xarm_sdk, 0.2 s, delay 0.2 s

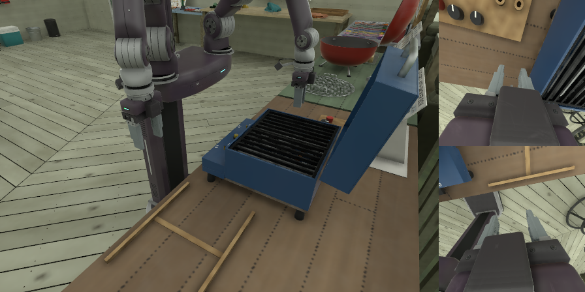R 199 -397 216, 0 1 -100, 0 -100 -1, 60. L 454 130 178, 6 0 -100, 4 -100 1, 34. Base. Camera 674 -804 594, -43 70 -56, 85 52 0
right.set_servo_cartesian([199.2, -397.4, 216.1, -179.4, 0.1, -0.1])
right.set_gripper_position(547)
left.set_servo_cartesian([453.5, 129.8, 177.8, 179.7, -3.5, 2.3])
left.set_gripper_position(304)
base.move(0.0, 0.0, 0.0)

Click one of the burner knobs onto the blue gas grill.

right.set_servo_cartesian([199.3, -397.4, 216.1, -179.5, 0.1, -0.1])
left.set_servo_cartesian([503.9, 207.7, 142.4, 179.9, -1.2, 0.2])
base.move(0.2, 0.0, 0.0)
